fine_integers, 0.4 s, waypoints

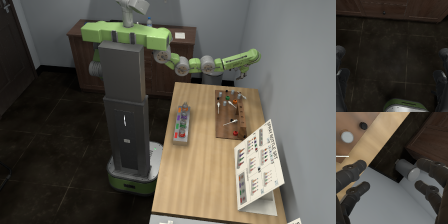R 340 -700 165, 43 33 -84, 49 69 53, 70, tips 18 -43 146, 18 42 147, -18 43 147, -18 -43 147. L 498 217 104, 58 9 -81, 15 -99 0, 126, tips 18 74 147, 18 -74 147, -18 -74 147, -18 74 147. Base. Camera -1473 -561 1254, 75 15 -65, 21 -98 2
34040,-70022,16508,8953,25976,6778,6955,1842,-4308,14629,1842,4247,14670,-1842,4304,14654,-1842,-4309,14669,49826,21693,10421,-29344,-2193,-9491,12610,1842,7395,14660,1842,-7402,14657,-1842,-7401,14657,-1842,7399,14658,0,0,0

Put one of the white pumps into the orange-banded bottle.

29601,-74793,16104,1728,29197,2687,6983,1842,-4318,14629,1842,4260,14670,-1842,4333,14656,-1842,-4339,14671,49844,21677,10407,-29345,-2199,-9505,12610,1842,7401,14657,1842,-7409,14653,-1842,-7409,14653,-1842,7409,14653,-2,0,1
